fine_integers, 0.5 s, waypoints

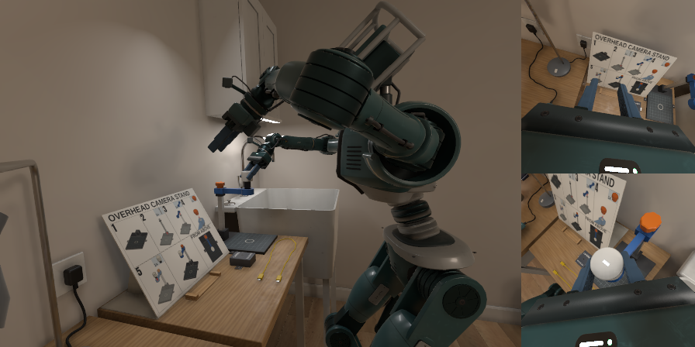R 494 -290 1036, 56 44 -70, 62 -78 1, 47. L 484 153 1169, 74 -12 -67, -15 -99 0, 36. Base. Camera 297 817 1169, 12 -99 -11, -99 -12 -5
49356,-28955,103612,-25403,-8941,-10656,4657,48430,15306,116860,28034,-2178,12514,3626,0,0,0

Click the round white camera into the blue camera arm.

49500,-28909,100078,-25403,-8952,-10657,3702,48452,15322,116887,28035,-2175,12514,3626,-5,-26,-3
